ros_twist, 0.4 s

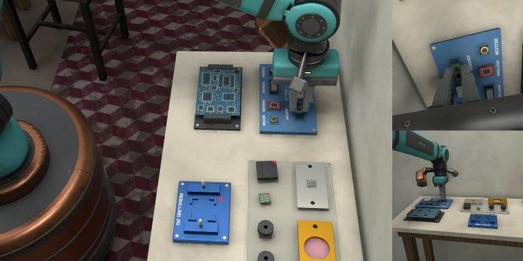R 793 216 39, 0 0 -100, -91 -42 0, 12. Camera 990 -457 799, -34 54 -77, 87 49 -5

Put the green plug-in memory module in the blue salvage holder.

twist: {linear: {x: 0.001, y: 0.000, z: -0.027}, angular: {x: 0.00, y: 0.00, z: 0.00}}
gripper: {position: 0.000}
